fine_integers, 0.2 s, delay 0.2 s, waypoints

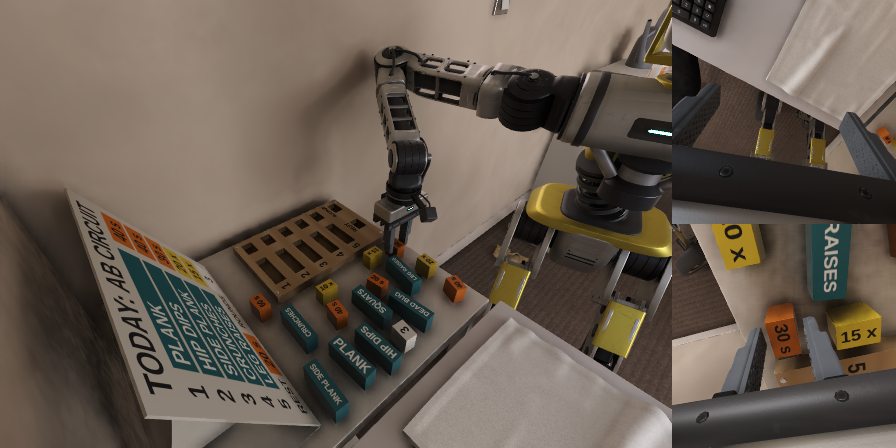R 254 -371 38, 0 0 -100, 94 -33 0, 36. L 472 133 308, 0 0 -100, 0 -100 0, 110. Base. Camera 801 -174 521, -67 -44 -60, -55 84 0
25392,-37114,3837,-25642,-18112,37,3553,47168,13287,30770,-31413,9,-17,11000,0,0,0

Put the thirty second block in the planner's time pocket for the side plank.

25379,-37183,3371,-25553,-18261,3,0,47172,13232,30691,-31413,8,-16,11000,-36,6,-4
